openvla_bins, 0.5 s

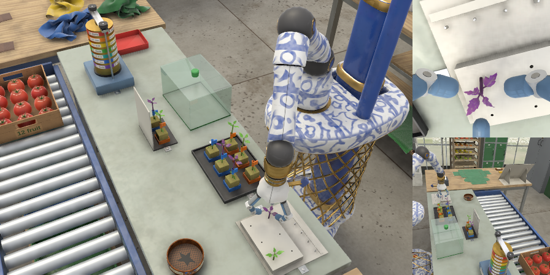R 187 219 1276, 0 72 70, -32 66 -68, 48, tips 0 -32 133, 28 16 133, -27 16 133. Base. Camera 1105, 0 -72 -70

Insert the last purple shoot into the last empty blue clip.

128 145 145 128 128 128 42 128 136 127 118 122 128 138 122 128 128 128 128
